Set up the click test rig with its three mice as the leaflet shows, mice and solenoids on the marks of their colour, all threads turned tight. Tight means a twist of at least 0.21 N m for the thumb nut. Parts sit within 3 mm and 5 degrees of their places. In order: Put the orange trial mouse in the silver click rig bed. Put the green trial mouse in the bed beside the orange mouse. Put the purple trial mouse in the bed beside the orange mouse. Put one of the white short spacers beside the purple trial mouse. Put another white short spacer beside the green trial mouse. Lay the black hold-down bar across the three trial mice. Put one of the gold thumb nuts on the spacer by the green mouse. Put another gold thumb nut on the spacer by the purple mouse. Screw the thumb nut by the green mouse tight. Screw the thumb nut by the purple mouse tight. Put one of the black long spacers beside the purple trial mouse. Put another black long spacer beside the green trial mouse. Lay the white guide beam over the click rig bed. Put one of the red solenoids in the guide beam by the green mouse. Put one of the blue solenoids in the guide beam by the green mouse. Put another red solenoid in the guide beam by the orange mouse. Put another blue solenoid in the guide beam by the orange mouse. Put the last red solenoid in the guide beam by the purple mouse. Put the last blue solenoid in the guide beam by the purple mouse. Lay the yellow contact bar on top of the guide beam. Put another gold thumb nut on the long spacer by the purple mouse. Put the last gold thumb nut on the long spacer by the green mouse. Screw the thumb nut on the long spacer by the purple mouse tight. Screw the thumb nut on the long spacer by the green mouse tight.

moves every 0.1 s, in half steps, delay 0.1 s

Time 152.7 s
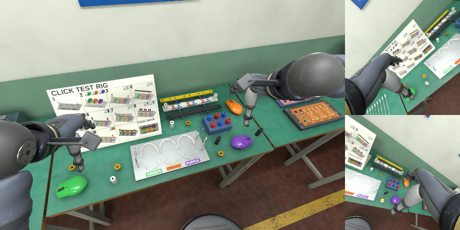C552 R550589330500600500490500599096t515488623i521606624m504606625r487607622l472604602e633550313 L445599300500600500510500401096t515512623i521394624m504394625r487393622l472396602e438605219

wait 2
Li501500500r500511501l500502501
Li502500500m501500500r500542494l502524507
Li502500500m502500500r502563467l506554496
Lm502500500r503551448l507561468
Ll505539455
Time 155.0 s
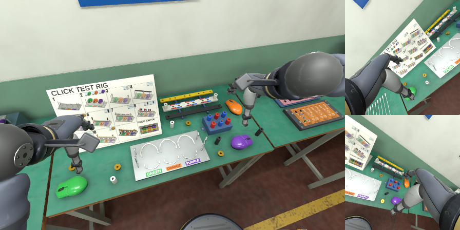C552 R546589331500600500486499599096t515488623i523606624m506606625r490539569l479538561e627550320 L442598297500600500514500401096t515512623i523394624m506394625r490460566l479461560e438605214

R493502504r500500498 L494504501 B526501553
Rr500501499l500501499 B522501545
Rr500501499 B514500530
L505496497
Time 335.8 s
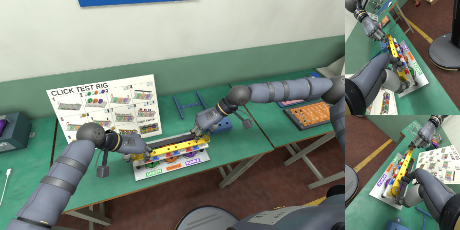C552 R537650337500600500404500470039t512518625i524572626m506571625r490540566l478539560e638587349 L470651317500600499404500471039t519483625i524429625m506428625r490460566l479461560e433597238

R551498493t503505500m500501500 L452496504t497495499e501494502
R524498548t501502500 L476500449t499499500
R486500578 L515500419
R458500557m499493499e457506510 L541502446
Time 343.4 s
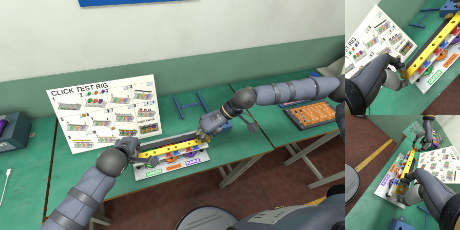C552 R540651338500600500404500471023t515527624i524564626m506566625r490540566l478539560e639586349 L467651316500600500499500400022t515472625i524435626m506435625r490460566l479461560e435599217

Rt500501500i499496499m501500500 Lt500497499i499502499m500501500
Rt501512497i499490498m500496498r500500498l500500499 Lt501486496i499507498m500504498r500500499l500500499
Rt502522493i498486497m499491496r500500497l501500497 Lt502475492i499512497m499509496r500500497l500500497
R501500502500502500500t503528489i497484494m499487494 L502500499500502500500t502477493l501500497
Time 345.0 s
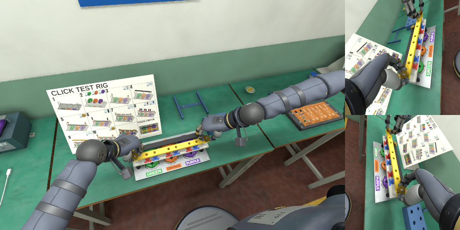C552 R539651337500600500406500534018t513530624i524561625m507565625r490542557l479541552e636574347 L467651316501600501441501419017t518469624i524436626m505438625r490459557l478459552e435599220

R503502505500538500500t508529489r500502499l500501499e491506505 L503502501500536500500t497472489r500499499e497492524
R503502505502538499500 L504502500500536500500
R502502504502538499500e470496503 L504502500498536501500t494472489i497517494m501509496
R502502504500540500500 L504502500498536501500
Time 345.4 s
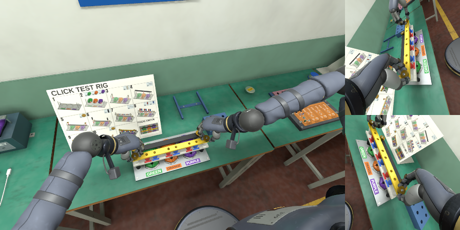C552 R539651337500600500418500558018t512530624i524560625m507565625r490543556l478542551e632575347 L467651316501600501422501437016t520469624i524435626m505439624r490457556l478459551e434598225

R503504505500540500500t510529489 L504502498498536501500
R503502505501538497500 L504502498498534501500t493472488
R503502505501538497500t512529489 L504502498498522501500
R503504505500538500500
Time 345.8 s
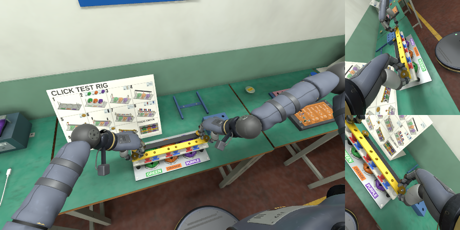C552 R539651337500600500439500579017t510530624i524560625m507565625r490543556l478542551e624575348 L467651316500600500408501460016t520469624i524435626m505440624r490457556l478459551e433596232

R505502504500526500500t514530488i497487495m499485493 Lt491472488
hold
hold
Rt512523492i497490496m499488495 Lt497479493i498513496m500506497
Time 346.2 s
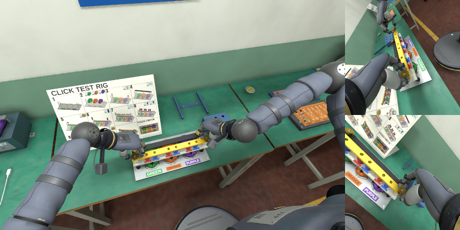C552 R539651337500600500450500587017t510530624i525559625m506565625r490543556l478542551e621575348 L467651316500600500408501461016t519469624i524435626m505440624r490457556l478459551e433596232

R505496504t504508498i499497499m500496499e498490496 L504496498t497493498i499505499m500502499
R505476504t499499500i500501500m500501500e503478494 L504476498t500501500i500499500m500499500
R505458504t499498500i500502500m501502500e509472491 L503456496t500502500i500498500m500498500
R503462501t499498500i499502500m500504500 L503462496t501503500i500497500m500498500
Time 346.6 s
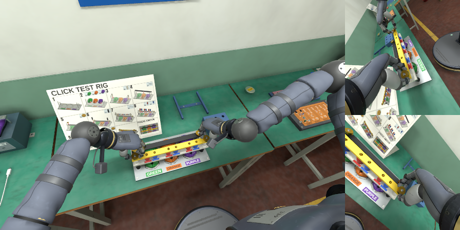C552 R539650338500600499451501587020t511528624i525561625m506565625r490543556l478542551e621573347 L467650316501600500408500462019t519470625i524434626m505438625r490457556l478459551e433596233

Rt501493500i500510500m500509500r500498502l500499502 L503486496t499508500i500492500m500492501r500501502l500501502
Rt503492500i500511500r500499504l500499503 Lt497509500m501490501r500501504l500501503
Rt504494500i499509500m500504500r500498507l501498506 Lr500503505l501503504
Rl500499504 Lt497503500m501496500r500501506l501501505
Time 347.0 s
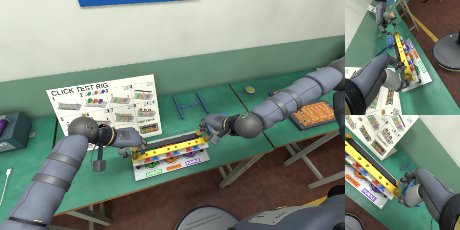C552 R539645338500600500451500587033t511523624i525569625m506572625r490542558l478541552e622571346 L468645316500600500407500462032t518477624i524428626m505431625r490458558l478459553e434595232

Rr500500504 Lr500500504
R504498498t501500500r500500502l500500502 Lr500499503l500499503
Rr500500502 Lr500500502l500500502
L500500500r500500502
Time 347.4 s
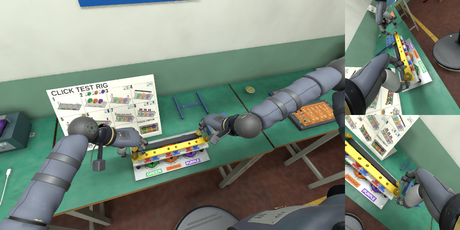C552 R539645338500600500451500587038t514520624i524573625m506573625r490541564l478540557e622571346 L468645316500600500407500462038t515480624i524426626m506427625r490459564l478460558e434595232

Rr500500502l501500501
Rr500499501l501500501 Lr500500501
Rr500499501
R509492500l500499501 L493490495
R526474502 L479474487
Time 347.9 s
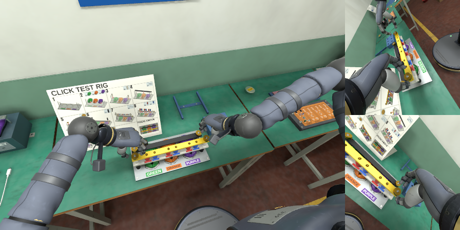C552 R539645338500600500451500587038t514520624i524573625m506573625r490540566l479540559e623570346 L467645316500600500407500462038t515480624i524426626m506427625r490459566l478461559e434595232

R547454502 L464454476
R564436501 L451436465
R570428503 L445428462
R568430504e591470466 L445432462
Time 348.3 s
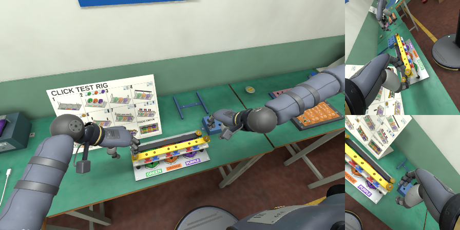C552 R548636338500600500451500587038t514520624i524573625m506573625r490540566l478539559e634566344 L460636311500600500407500462038t515480624i524426626m506427625r490459566l478461559e434595227

R557444503 L451444470
R540460503 L466460480
R522478502 L480478488
R508492502
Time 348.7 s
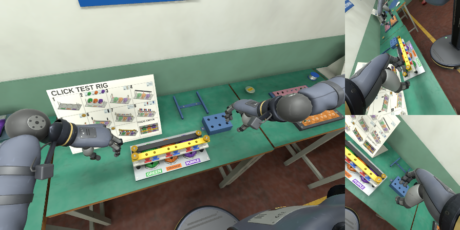C552 R561624338500600500451500587038t514520624i524573625m506573625r490540566l478539559e651562337 L450623304500600500407500462038t515480624i524426626m506427625r490459566l478461559e434595224

R501498502
hold
hold
hold
hold
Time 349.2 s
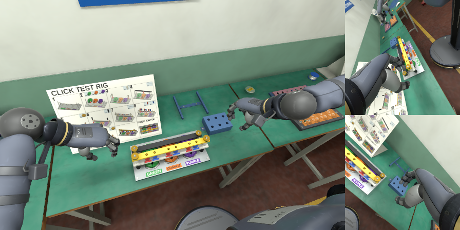C552 R562622339500600500451500587038t514520624i524573625m506573625r490540566l478539559e652562337 L449622304500600500407500462038t515480624i524426626m506427625r490459566l478461559e434595223

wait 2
R479520500500486500500t501502500i500499500m500499500 L510508506500490500500t500499500i500502500
R456542499500470500500t501507499i500497499m500497499r500500498l501501498 L520520512500478500500
R433564498500456500500t501502500i500499500m500499500r500501500l501500500 L528534519500466500500
R421578498500448500500t500499500i500501500r500500501e444546535 L534542525500456500500
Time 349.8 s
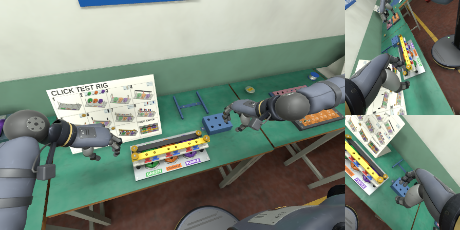C552 R557627339500600500442500582034t515522624i524572625m506572625r490540566l479539559e649565339 L451624305500600500411500455037t515479624i524428626m506427625r490459566l478461559e435595222

R423584497500446500500r500500501e445550533 L540548526500450500500
R435580495501452502500e454552528 L542550527502446499500
R461566496499470503500e469544519 L544550526502446499500
R487548498499486503500 L543550524501448502500
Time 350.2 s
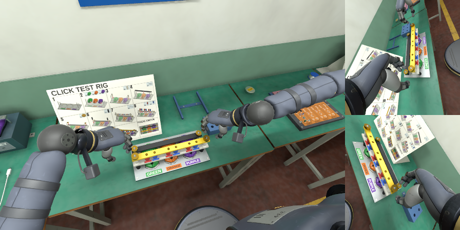C552 R540646338501600500415501552036t515522624i524573625m506572625r490540566l479539559e636577347 L460636311500600499436500423036t516479624i524428626m506427625r490459566l478461559e435598217

R500526500 L537550521501452502500
L529548516502458499500
R500500500 L516544509502474499500
L505536502
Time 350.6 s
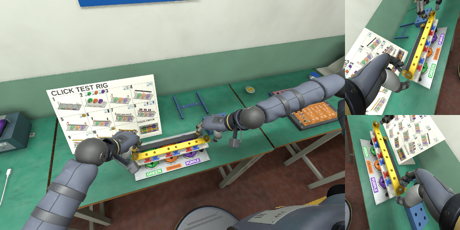C552 R540651338500600500413500549036t515521624i524573625m506572625r490540566l479539559e636580348 L467645315500600500462499407036t516479624i524428626m506427625r490459566l478461559e435598217

L500520500
hold
hold
hold
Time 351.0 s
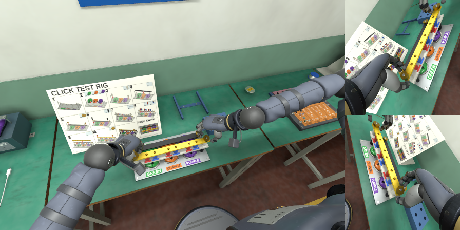C552 R540650338500600500413500549036t515521624i524573625m506572625r490540566l479539559e636580348 L468650316500600500466500406036t516479624i524428626m506427625r490459566l478461559e435599217

Rt500504500i500496500m500495500 L500500500t499495500i500507500m500505500
R499502498502502499500 L500502500
Ri500496500m500495500 Lt500495500i499507500m500505500
Rt500503500i500496500m500495500 Lt500495500i499507500m500505500
Ri500496500m500495500 Lt500495500i500507500m500505500
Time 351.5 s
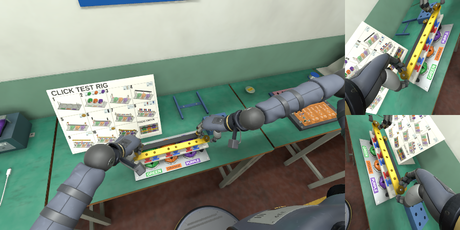C552 R539651338501600500413500550028t515525624i524569625m506567625r490540566l479539559e635580348 L468651316500600500466500406026t515474624i524435626m506432625r490459566l478461559e435599217

Rt500503500i500496500m500495500 Lt500495500i500502499m501505500
Rt500503501i500496501m500500499 Lt500498500i500504499m501500500
Rt500499500i500496500m500501499 Lt501488496i498509497m500505498r500500499
Rt500504499i500498499m500496498 Lt502477492i498515495m499510495r500500497l501500497
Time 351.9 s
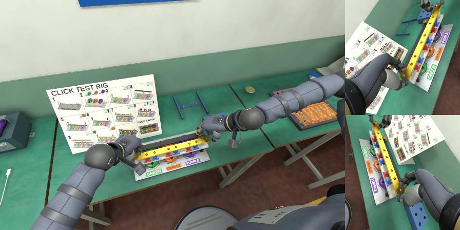C552 R539651338501600500413500550023t515527625i524564626m506565625r490540566l479539559e635580348 L468651316500600500466500406021t515472625i524437626m507435626r490459566l478461559e435599217

R501500502500502500500t501515495i499494497m500490497r500500497l500501498 L500500500500502500500t503470488i497518494m499514494
R500500500500516500500t501516495i499493497l500500497 L500498500502516499500r500500497
R500500500500530500500t501518495i499492498m499490497r500500497 L500498500502530499500r500500497l501499498
R500500500500536500500t502518495i498492498m499489496r500500497l501500498 L500500500500536500500i496518493l501499498
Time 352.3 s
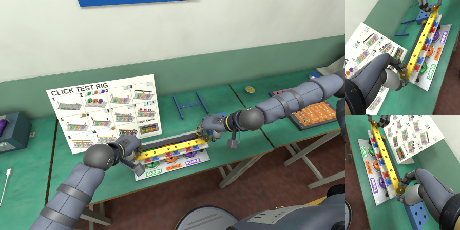C552 R539651338501600500416500554020t515529624i524563625m507564625r490540564l479539557e634580348 L468651316500600500462500408017t516470624i525439626m506436625r490460563l479461556e435599218

R500500500500536500500t503520494i498492497m499488495r500500497l501501498 L500500500500538500500r500500497l500500498
R502500499500538500500t505523492i498491497m499486494r500500497l501501498 L500500500500538500500t499471489l500500498
R502500499500538500500t507525491i498490497m499485494r500500497l500500498e463494500 L502500499500538500500r500499497l500500498
R500500500500538500500t508526490i498489496m500484493l500500498 L502500499500538500500t495471488l500499498
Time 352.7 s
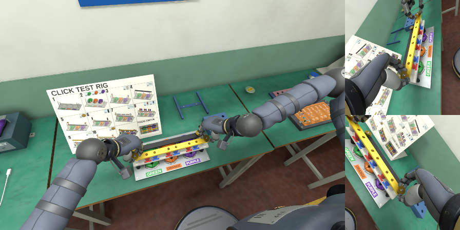C552 R539651338500600500433500575018t511530623i524562625m506563625r490540561l479540555e628581349 L468651316500600501438501421017t521470624i524438626m506438624r490460559l479460554e435599221

R501500502502538499500t509525491r500501497l500500498 L502500499500538500500
R501500502502538499500t511525491i497489496l500501498 L500500500498538501500t493472489r500499498l500499499
R500502500500538500500 L499502503498538501500
R497502499497538499500e460498497 L499502503500540500500t490473489r499499499l500499499
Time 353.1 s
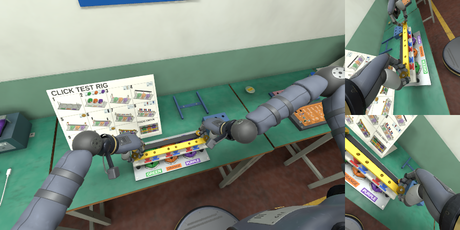C552 R539651338500600501457499590017t510530623i524562625m508562625r490541558l479540552e620580349 L468651316501600500419500441015t523469624i525440626m505438625r490458557l478459552e434598226

R496502497499534498500t513526490r499501499l500501499 L498500501502536499500
R496502497500522500500 L496500502503522501500t487473489i497514495r499499499
L495500507501508502500
Rt517526490m497485493r500502499 Lt486475489m500512495
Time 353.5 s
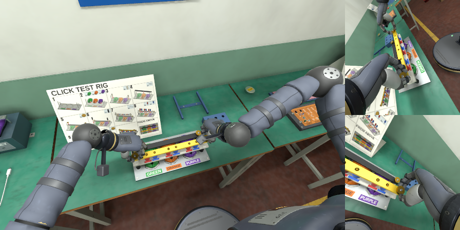C552 R539651338500600501479499598017t508531623i524562625m508562625r490542556l478541551e614580349 L468651315501600500408501462011t524467624i524442625m506438624r490458556l478458551e433598232

hold
R498500501500500500500 L498502501500500500500t485476489i498512495
Rt518526490i497487495
Ri497485495m501491496 Lt486477489i499507497m500513494
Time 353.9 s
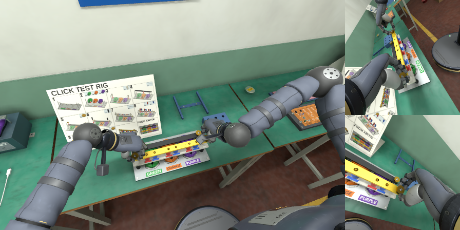C552 R540651338500600501479499598014t511531623i524564625m505558623r490543556l478542551e614580349 L469651314501600499407501463007t520465623i523449623m506437625r489457556l478458551e433598231

Li500501499m500515493
Rt512522493i497487496m500493497 Lt489481492i500501500m500513494
Rt506509498i499494499m500497499 Lt495492497i500501500m500506498
Rt500499500i500501500m499500500 Lt500501500i499500500m499500500
Rt500498500i500502500m500502500 L496500509t500502500i500499500m499498500
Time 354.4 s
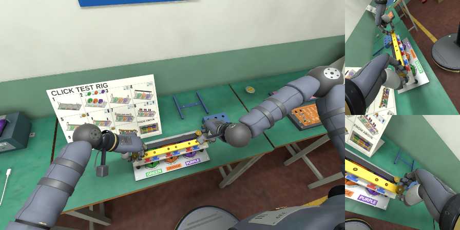C552 R540651338500600501479499598016t510530623i524564625m505558624r490543556l478542551e614580349 L469651314501600499407501463008t521466623i523449623m506436625r489457556l478458551e433598231

R494502501t501497500i500503500m500503500 Lt499502500i500497500m500497500
Rt501497500i500504500m500504500 Lt498503500i500496500m500496500
Rt503492500i500507500m500512500r500498504l500499503 Lt495512501i501485501m500490500r500501504l500501503
Rt505492501m501514501 Lt493514501i501481501m500493500r500501503
